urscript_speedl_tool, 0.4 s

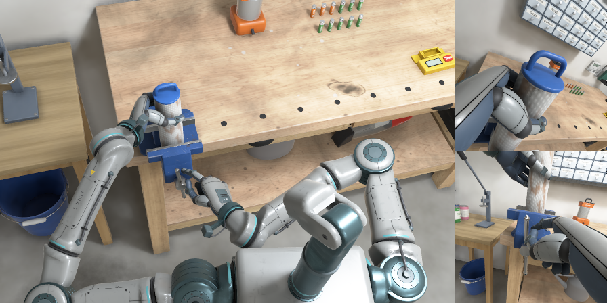R -30 1177 600, -61 75 24, -10 -38 92, 0, tips 33 78 94, 29 110 116, 6 29 74, -8 26 69, -19 29 64. L -71 1022 759, 83 43 36, 40 0 -92, 46, tips 16 -15 122, 21 -77 123, 4 -74 123, -12 -78 119, -28 -76 107. Camera 2124, 5 85 53, 100 -6 0

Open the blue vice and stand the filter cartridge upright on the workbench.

speedl(in_tool([0.080, -0.022, 0.067, 0.04, -0.03, 0.00]), a=5) # right
rq_move(255) # right
set_thumb([0.000, 0.000, 0.000]) # right
set_index([0.000, 0.000, 0.000]) # right
set_middle([0.000, 0.000, 0.000]) # right
set_ring([0.000, 0.000, 0.000]) # right
set_little([0.000, 0.000, 0.000]) # right
speedl(in_tool([0.001, 0.000, 0.000, 0.00, 0.00, 0.00]), a=5) # left
rq_move(171) # left
set_thumb([0.000, 0.000, 0.000]) # left
set_index([0.000, 0.000, 0.000]) # left
set_middle([0.000, 0.000, 0.000]) # left
set_ring([0.000, 0.000, 0.000]) # left
set_little([0.000, 0.000, 0.000]) # left
